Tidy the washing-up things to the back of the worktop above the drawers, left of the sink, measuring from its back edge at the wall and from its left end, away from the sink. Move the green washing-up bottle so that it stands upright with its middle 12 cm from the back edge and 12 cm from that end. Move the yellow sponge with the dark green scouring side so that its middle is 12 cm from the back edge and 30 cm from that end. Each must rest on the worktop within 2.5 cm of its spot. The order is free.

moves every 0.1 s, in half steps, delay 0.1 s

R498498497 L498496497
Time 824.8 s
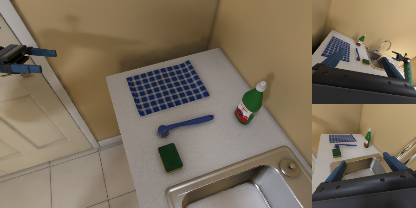C556 R553628241517528594592461495110e470683116 L416610363599513502507463407110e274670304

hold
L502498499
L507498500
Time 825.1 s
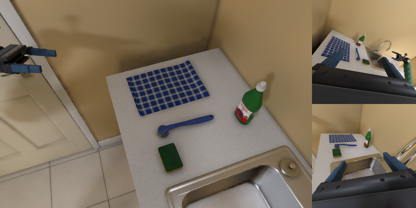C556 R553628241517528594592461495110e470683115 L416610363599514502507463407110e273670304

R499496498 L511500503497500499500
L516502504495502499500
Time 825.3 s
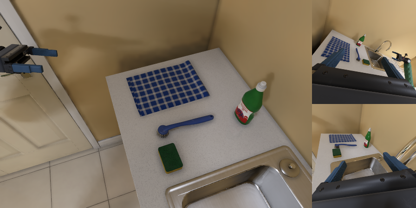C556 R553628241518528594592461495110e470683115 L417610364599513502507463407110e274670304

L522504506493502500500e525508523
L528504509493502500500e530510529
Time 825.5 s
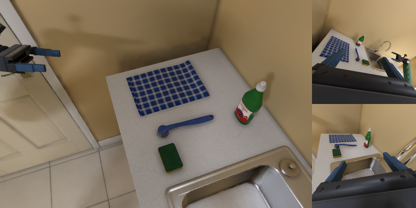C556 R553628241518528594592461495110e470683116 L419611365599513501506461408110e275671306

L534506510493502500500e532508532
L540508509490502499500e534506538
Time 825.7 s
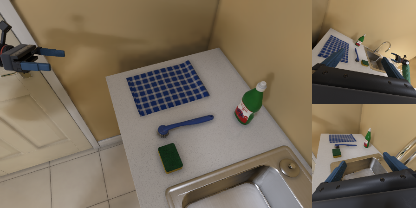C556 R553628241518528594592461495110e470683116 L423612366599513500505458409110e278672308

L544508512490502499500e537506541
L549508513491504501500e542506545
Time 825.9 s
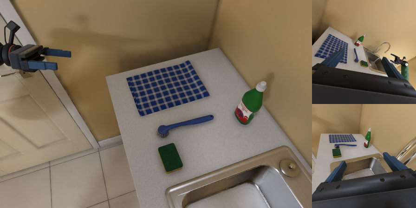C556 R553628241518528594592461495110e470683116 L427613367599512498504455411110e281673311

L555508515489504502500e546502547
L564510514487504501500e551502552
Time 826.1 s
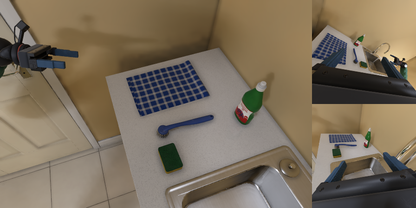C556 R553627241518528594592461495110e470683116 L433614369599513496503452412110e285673315

L565512513488504503500e553502552
L570510513488504503500e557500555
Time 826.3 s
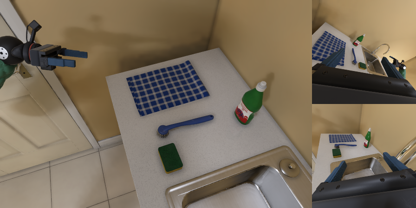C556 R553628241518528594592461495110e470683116 L440616371599513494502448415110e290674320

L574514508489502504500e559498554
L579518496493502504500e562500547
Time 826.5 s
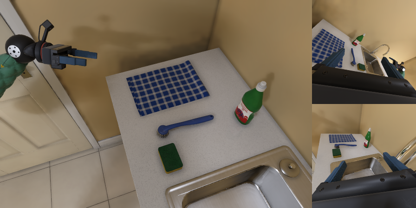C556 R553628241518528594592461495110e470683115 L447617373599514492501444417110e296674325

L583522484496504505500e566504543
L588524477499504505500e571504540
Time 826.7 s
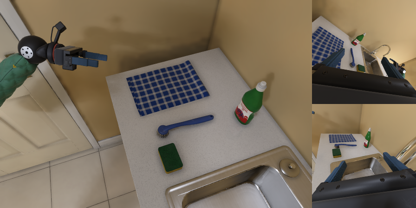C556 R553628241518528594592461495110e470683115 L456620372598515491501442419110e301674329

L591528470500504507500e572504537
L594528466500504507500e575502537
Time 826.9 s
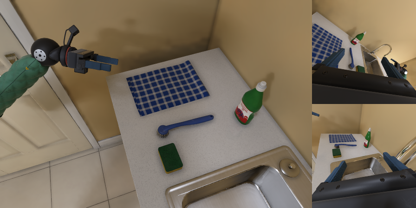C556 R553628241518528594592461495110e470683115 L466623370598517489501441419110e308675333

L595526464501506506500e577500536
L594524459504506507500e579498537
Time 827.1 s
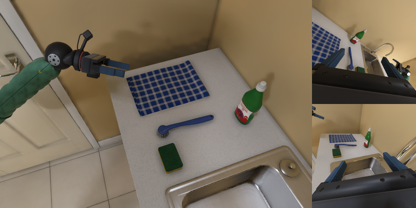C556 R553628241518528594592461495110e470683115 L476626366597519487501441419110e315675336

L594524459505504509500e579494537
L592524463505504509500e578494535
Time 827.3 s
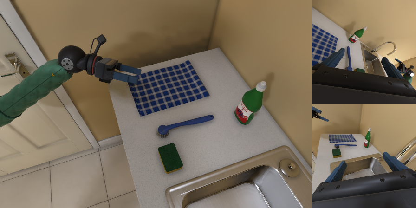C556 R553628241518528594592461495110e470683115 L486629362596522485501442418110e323675340

L587524470505504509500e579492533
L584526474505502509500e580490530
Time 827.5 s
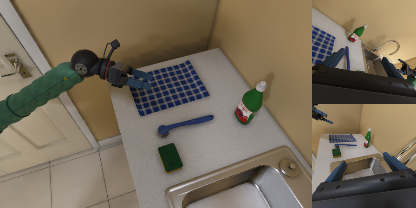C556 R553628241518528594592461495110e469683115 L496632359596525484501444417110e331674343

L584526474505502509500e582488529
L583524475508502509500e581484527
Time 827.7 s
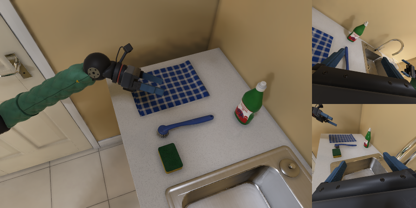C556 R553628241518528594592461495110e470683115 L505635357595529484503445416110e338673346

L580524474509500511500e581482527
L578522475510500510500e580478526
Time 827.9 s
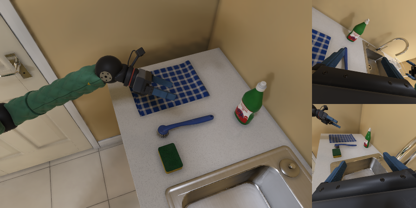C556 R553628241518528594592461495110e470683115 L514638354593532484504448415110e345672349

L575522477510500510500e577476525
L571518479512500509500e576474523
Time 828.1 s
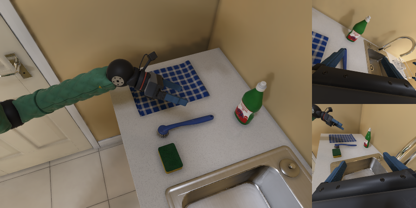C556 R553628241518528594592461495110e469683115 L522641352592536486506451413110e353669352

L570518480512500509500e576472523
L566518482514500508500e573470522
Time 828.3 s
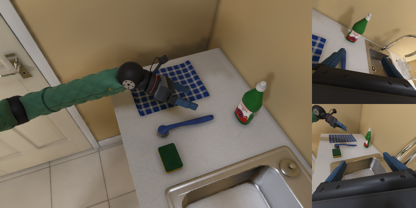C556 R553628241518528594592461495110e469683115 L530644350591540487507455411110e360667354

L560514488514500508500e568468521
L556514488514498508500e566468517
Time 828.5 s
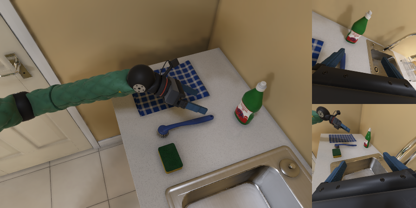C556 R553628241518528594592461495110e469683115 L537646349590543489509459409110e366663357

L553512492516498507500e566466517
L548510495516498507500e560466516
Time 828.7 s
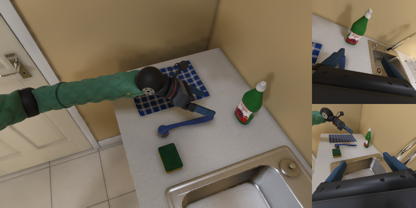C556 R553628241518528594592461495110e469683115 L543648348588546492510464407110e372660359

L546508499516498507500e557464515
L540506502516498507500e554466513
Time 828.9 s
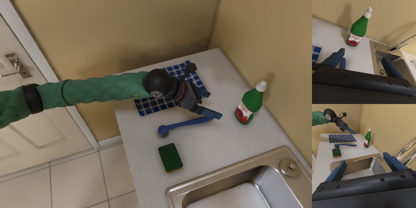C556 R553628241518528594592461495110e469683115 L548649348587549495512470405110e377656361

L537506504515496505500e551468512
L535504508515496505500e550468510
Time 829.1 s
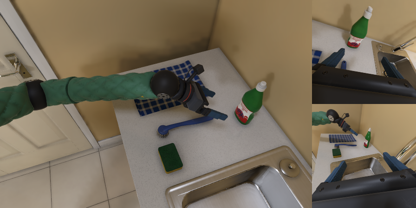C556 R553628241518528594592461495110e469683115 L552650349586551499513475404110e382652363

L531502510515496505500e546468508
L528500509515498505500e543470507
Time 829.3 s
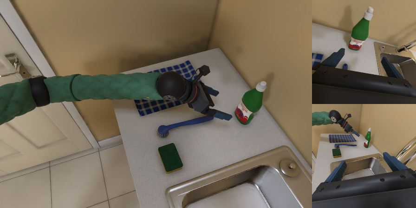C556 R553628241518528594592461495110e469683115 L556651350585552503515481403110e386649365

L524500509514498504500e541472506
L522498510513498502500e538474506
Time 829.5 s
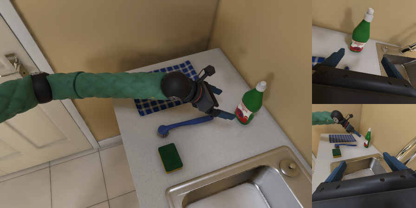C556 R553628241518528594592461495110e469683115 L559652351584554506516486402110e389646366

L519496512511496503500e534474503
L516496512511496503500e533478502
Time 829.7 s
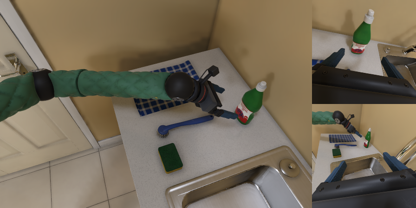C556 R553628241518528594592461495110e469683115 L562652352584554509517490402110e391643367

L512496509510498501500e529482502
R498498497 L510496510508498502500e526484501
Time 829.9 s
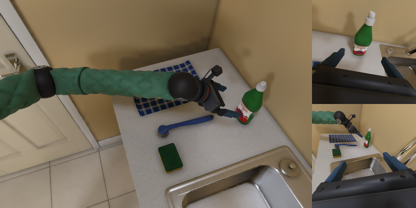C556 R553628241518528594592461495110e469683115 L564652354583554512518494402110e393640368

L508496509508498502500e525486499
L506492506e523490496
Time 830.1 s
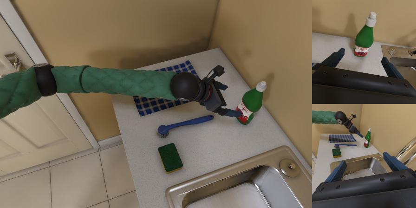C556 R553628241518528594592461495110e469683115 L564652355583555514519496402110e395638369

L504496502504500500500e520494495
L503494501e519496496
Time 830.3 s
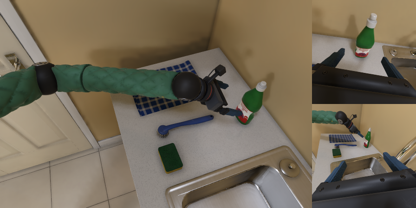C556 R553628241518528594592461495110e469683115 L565652356582555516519499402110e396637369

L500496500
hold
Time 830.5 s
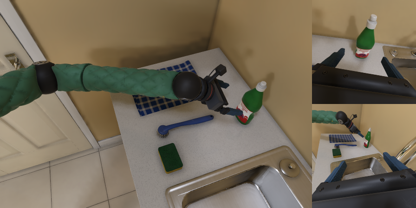C556 R553628241518528594592461495110e469683115 L566652356583554516519500402110e396636369

hold
L498496497501498502500
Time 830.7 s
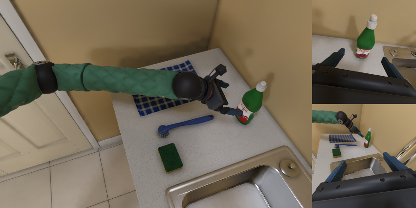C556 R553628241518528594592461495110e469683115 L566651357583554516519500402110e396636370

hold
L507500496502500499500
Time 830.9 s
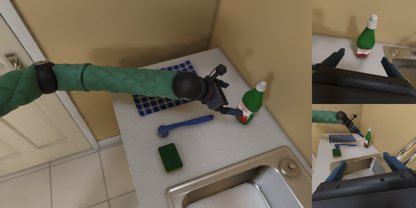C556 R553628241518528594592461495110e469683115 L566651356582555517520500402110e396636369

L526510501501500495500
L550522506500500493500
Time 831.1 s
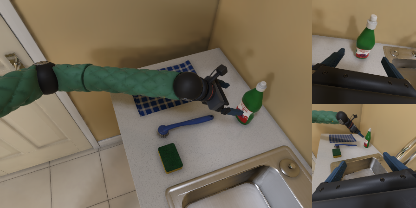C556 R553628241518528594592461495110e469683115 L567652356583554517520500402110e397636369

L575534510500500493500
L585538511501500495500
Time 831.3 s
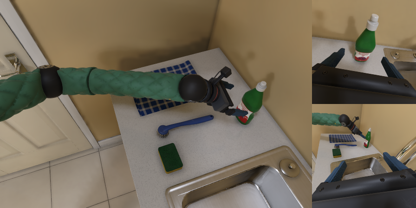C556 R553628241518528594592461495110e469683115 L573655358584552517520500402110e400638367

R500498496 L577534509
L557522511e565498465
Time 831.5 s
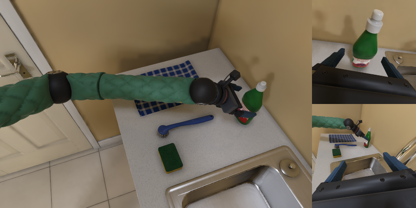C556 R553628241518528594592461495110e469683115 L582660359585551517520500402110e408640362

L543516507e557494471
R495494499 L528510505
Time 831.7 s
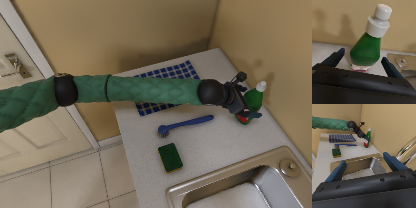C556 R553628241517528594592461495110e469683115 L588663361585550517520500402110e413640359

L513504499
hold
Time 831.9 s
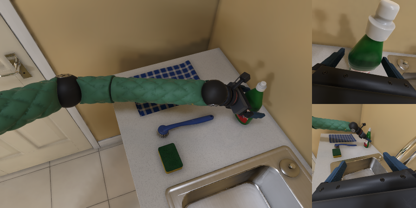C556 R553628241518528594592461495110e469683115 L591664361585550517520500402110e417639358

hold
L498496497500500500460
R500498496 L498496497500500500460
